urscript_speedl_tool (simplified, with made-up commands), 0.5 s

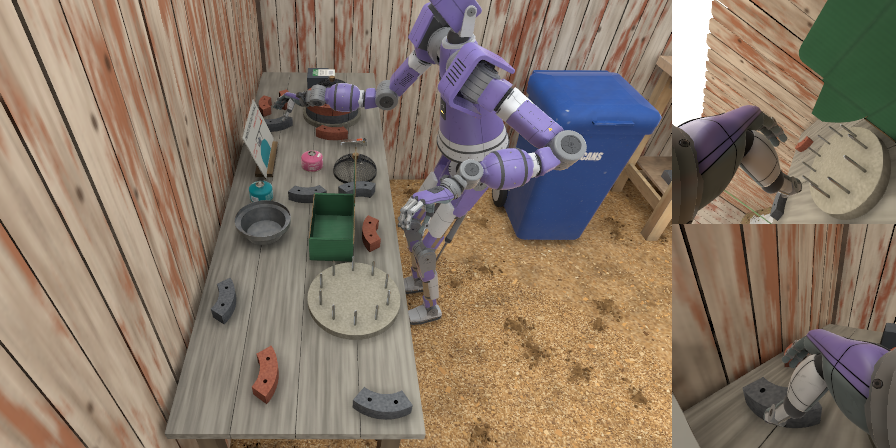R -246 1029 1888, -64 76 -10, -41 -23 89, 75, tips 15 2 124, 21 92 125, 4 91 125, -12 93 122. L 222 890 979, -37 79 -49, 81 53 24, 61, tips 15 -9 124, 21 -85 126, 4 -85 125, -12 -85 122. Base. Camera 1109, 0 67 74, 100 -1 0

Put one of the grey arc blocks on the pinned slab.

right: speedl(in_tool([-0.012, -0.007, 0.048, 0.00, 0.00, 0.00]), a=5)
right: rq_move(87)
right: set_thumb([0.000, 0.012, -0.001])
right: set_index([0.000, -0.009, 0.001])
right: set_middle([0.000, -0.010, 0.000])
right: set_ring([0.000, -0.013, 0.000])
left: speedl(in_tool([0.000, 0.000, 0.000, 0.00, 0.00, 0.00]), a=5)
left: rq_move(92)
left: set_thumb([0.000, 0.000, 0.000])
left: set_index([0.000, 0.000, 0.000])
left: set_middle([0.000, 0.000, 0.000])
left: set_ring([0.000, 0.000, 0.000])
set_base([0.000, 0.000, 0.000])
